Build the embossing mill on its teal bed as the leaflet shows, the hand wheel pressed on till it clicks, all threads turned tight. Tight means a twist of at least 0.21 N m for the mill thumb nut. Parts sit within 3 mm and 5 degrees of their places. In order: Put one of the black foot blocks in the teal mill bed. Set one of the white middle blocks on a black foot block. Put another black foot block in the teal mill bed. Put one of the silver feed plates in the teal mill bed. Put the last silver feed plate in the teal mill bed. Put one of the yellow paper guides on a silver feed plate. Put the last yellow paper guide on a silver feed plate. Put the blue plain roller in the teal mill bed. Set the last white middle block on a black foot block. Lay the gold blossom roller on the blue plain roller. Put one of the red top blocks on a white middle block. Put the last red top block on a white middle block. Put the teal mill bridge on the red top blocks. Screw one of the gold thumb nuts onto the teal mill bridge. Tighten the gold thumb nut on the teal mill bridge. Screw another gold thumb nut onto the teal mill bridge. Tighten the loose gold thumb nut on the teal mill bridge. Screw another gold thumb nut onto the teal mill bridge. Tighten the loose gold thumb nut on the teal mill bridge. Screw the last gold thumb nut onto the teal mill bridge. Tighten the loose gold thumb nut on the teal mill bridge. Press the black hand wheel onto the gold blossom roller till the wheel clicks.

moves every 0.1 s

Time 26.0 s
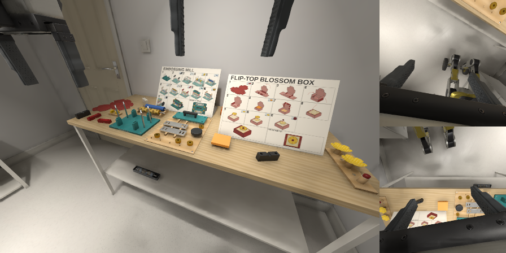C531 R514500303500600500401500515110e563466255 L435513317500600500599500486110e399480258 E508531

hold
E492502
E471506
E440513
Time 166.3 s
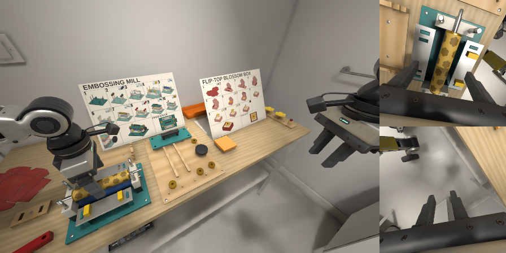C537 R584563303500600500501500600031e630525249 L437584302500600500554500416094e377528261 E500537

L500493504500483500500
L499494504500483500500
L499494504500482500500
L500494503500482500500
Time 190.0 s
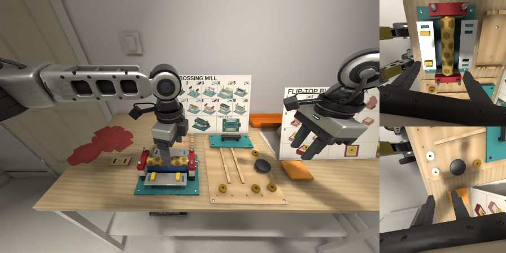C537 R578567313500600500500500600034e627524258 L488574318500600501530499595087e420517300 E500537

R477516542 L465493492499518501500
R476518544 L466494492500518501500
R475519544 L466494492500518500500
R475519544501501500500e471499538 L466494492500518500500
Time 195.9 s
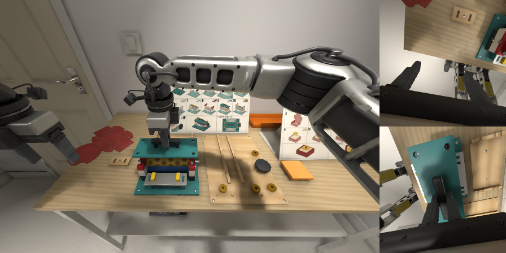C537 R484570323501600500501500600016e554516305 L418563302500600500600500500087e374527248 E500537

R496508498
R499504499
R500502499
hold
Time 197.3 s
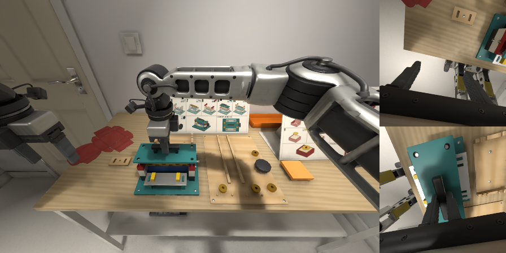C537 R483576322500600500501500600016e553519306 L418563302500600500600500500087e374527248 E500537

R500504499
R500503500
hold
hold
hold
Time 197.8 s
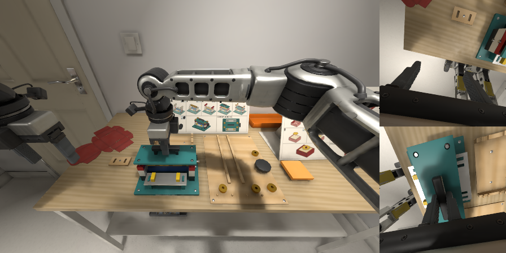C537 R483577322500600500501500600016e553520306 L418563302500600500600500500087e374527248 E500537

R500503500
R500508500
R500510499
R500507499
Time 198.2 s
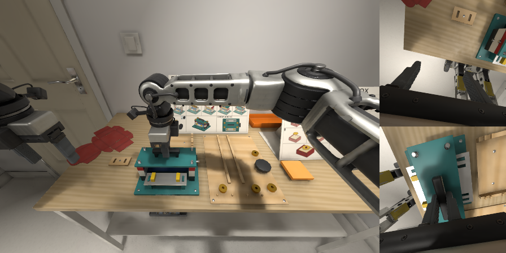C537 R483581322500600500501500600016e553521306 L418563302500600500600500500087e374527248 E500537

hold
hold
R500501500500500500518
hold
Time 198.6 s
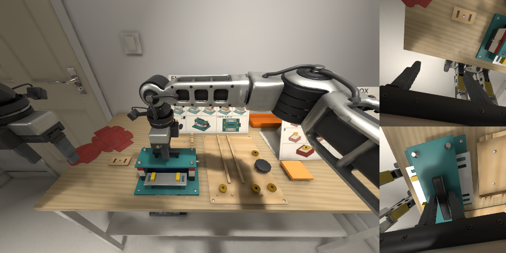C537 R483581322500600500501500600034e553522306 L418563302500600500600500500087e374527248 E500537

hold
hold
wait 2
R500487500
R503474499500499500500
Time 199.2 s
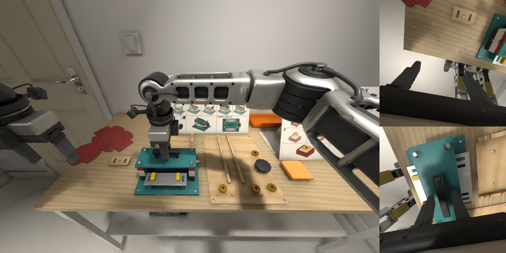C537 R483578322500600500501500600034e553521306 L418563302500600500600500500087e374527248 E500537

R513473496500494500500
R526481491500488500500
R534490488500484500500
R537499487500483500500
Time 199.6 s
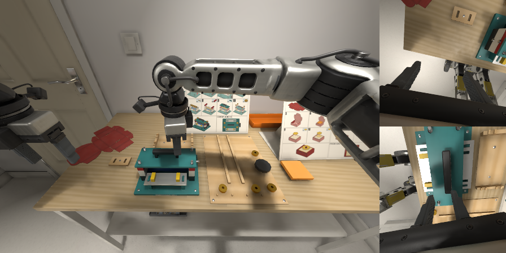C537 R495571318500600500483500598034e563517305 L418563302500600500600500500087e374527248 E500537

R537506487500482500500
R537510487499482500500
R537513486499482499500
R537516487500482499500
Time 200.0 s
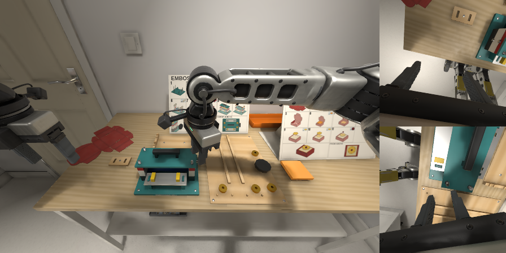C537 R511575312500600500457500590034e580519302 L418563302500600500600500500087e374527248 E500537

R537519487500482500500
R537522487499483500500
R534525488499484499500
R530528489500486499500e528513485
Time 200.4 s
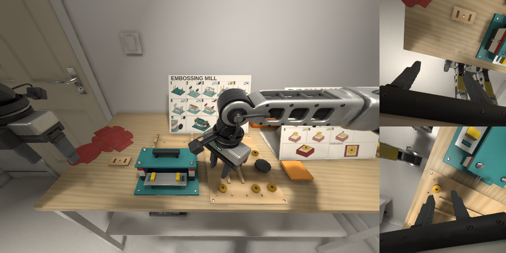C537 R526585307500600500436500577034e595525296 L418563302500600500600500500087e374527248 E500537

R521530492500490500500e518511489
R513529495500494500500
R505526498
R501521500
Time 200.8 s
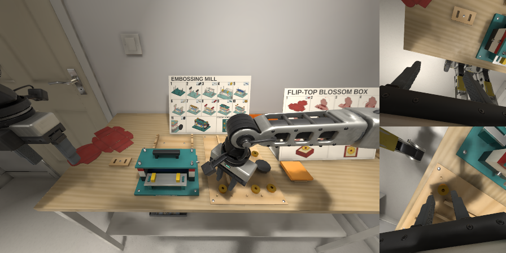C537 R531598305500600500430500571034e601531293 L418564302500600500600500500087e374527248 E500537

R500512500
R500504500
hold
hold
R500502500500494500500 Le501504502
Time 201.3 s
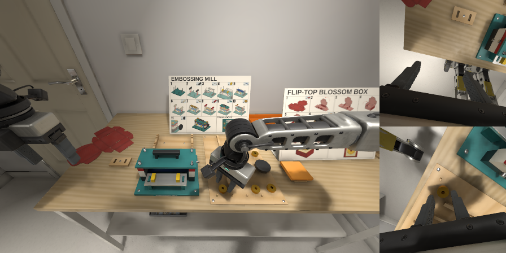C537 R531600305500600500430500571034e601533293 L418564302500600500600500500087e374527248 E500537

R500505500500488500500
R500506501500485500500
R500507501500485500500
R501510500500488500500
